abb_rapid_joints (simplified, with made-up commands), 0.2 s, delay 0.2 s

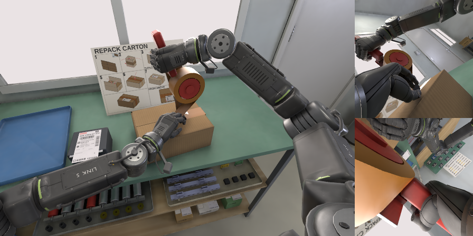R joints 64 55 -40 100 102 -49 -117, 610 -190 1135, 94 28 -17, -32 91 -25, 0, tips 7 32 87, 16 26 84, 4 24 67, -6 22 66, -15 24 66. L joints 69 10 -94 94 -33 -26 103, 496 -226 943, 40 -69 -61, -31 53 -79, 11, tips 13 -29 104, 18 -53 105, 4 -53 105, -10 -53 102, -23 -55 92. Torso joints 668. Base. Head -26 41. Camera 126 -37 1346, 68 -32 -66, -43 -90 0
T_ROB_R: MoveAbsJ [64.1,55.1,-40.4,100.3,102.4,-49.2,-117.2], v10, fine, tool0;
T_ROB_R: g_MoveTo 0.0;
T_ROB_R: Set_thumb [7.3,31.7,87.1];
T_ROB_R: Set_index [16.4,25.8,83.9];
T_ROB_R: Set_middle [4.5,24.1,67.3];
T_ROB_R: Set_ring [-6.1,21.6,66.1];
T_ROB_R: Set_little [-15.5,23.5,66.2];
T_ROB_L: MoveAbsJ [68.9,10.5,-93.9,93.8,-32.8,-26.0,103.1], v10, fine, tool0;
T_ROB_L: g_MoveTo 11.5;
T_ROB_L: Set_thumb [12.8,-28.5,104.1];
T_ROB_L: Set_index [17.7,-52.7,105.4];
T_ROB_L: Set_middle [3.5,-52.6,105.3];
T_ROB_L: Set_ring [-10.2,-52.7,102.2];
T_ROB_L: Set_little [-22.7,-55.2,91.6];
Set_torso [667.5];
Set_base [0.0,0.0,0.0];
Set_head [-25.5,41.4];

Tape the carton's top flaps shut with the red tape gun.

T_ROB_R: MoveAbsJ [67.7,50.8,-46.0,101.8,94.1,-47.5,-110.1], v150, fine, tool0;
T_ROB_R: Set_thumb [9.4,40.1,81.0];
T_ROB_R: Set_index [16.3,26.3,84.8];
T_ROB_R: Set_middle [4.7,24.5,65.3];
T_ROB_R: Set_ring [-5.8,21.4,62.4];
T_ROB_R: Set_little [-12.8,21.2,59.4];
T_ROB_L: MoveAbsJ [68.5,10.5,-94.1,93.6,-33.0,-25.8,103.2], v30, fine, tool0;
T_ROB_L: g_MoveTo 42.9;
T_ROB_L: Set_thumb [14.7,2.5,104.2];
T_ROB_L: Set_index [18.0,-52.2,105.3];
T_ROB_L: Set_middle [3.5,-53.1,105.2];
Set_torso [666.0];
Set_base [0.0,-0.2,0.0];
